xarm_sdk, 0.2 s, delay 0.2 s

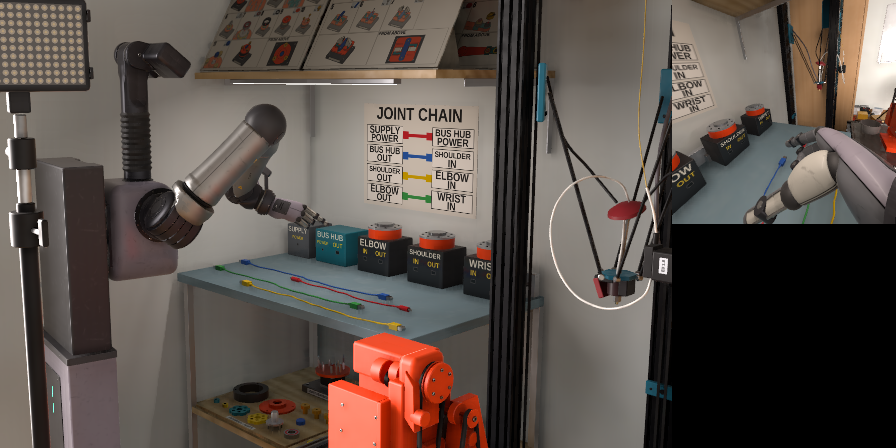R 475 -64 1048, 80 19 -57, 25 -97 3, 61, tips 13 -11 103, 13 89 104, 5 37 63, -9 34 56. Base. Camera -616 -1830 1401, 54 82 -17, 83 -55 0
arm.set_servo_cartesian([475.2, -64.0, 1048.3, 177.4, -55.3, 16.7])
arm.set_gripper_position(640)
arm.move_thumb(12.7, -10.6, 103.2)
arm.move_index(13.1, 88.8, 103.9)
arm.move_middle(5.3, 36.5, 62.6)
arm.move_ring(-8.7, 33.7, 55.6)
base.move(0.0, 0.0, 0.0)

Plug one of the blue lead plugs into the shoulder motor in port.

arm.set_servo_cartesian([475.7, -63.2, 1048.4, 177.4, -55.4, 16.6])
arm.set_gripper_position(638)
arm.move_thumb(12.5, -10.3, 103.3)
arm.move_index(13.8, 89.0, 104.3)
arm.move_middle(4.9, 36.0, 63.4)
arm.move_ring(-8.7, 33.7, 55.5)
base.move(73.5, 36.0, 8.9)
